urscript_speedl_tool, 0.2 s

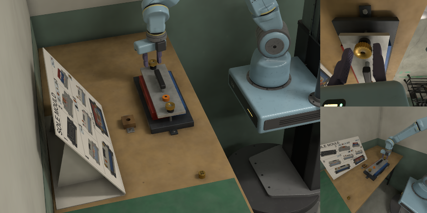R -55 1015 1564, -1 100 0, 91 1 42, 38. Base. Camera 1106, -3 62 79, 100 4 0

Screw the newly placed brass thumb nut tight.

speedl(in_tool([0.016, -0.013, 0.000, 0.01, -0.01, -1.03]), a=5)
rq_move(165)
set_base([0.000, 0.000, 0.00])
